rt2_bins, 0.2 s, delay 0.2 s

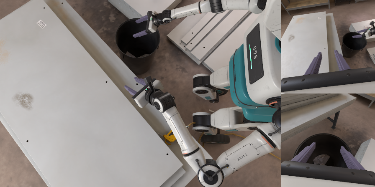R 598 -449 499, 70 -7 -71, -10 -100 0, 100. L 584 55 825, 52 -48 -71, -68 -73 0, 50. Camera 547 399 1827, -1 -29 -96, -100 -7 3

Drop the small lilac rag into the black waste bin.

0 112 129 154 128 128 128 57 128 128 128 128 128 128 155
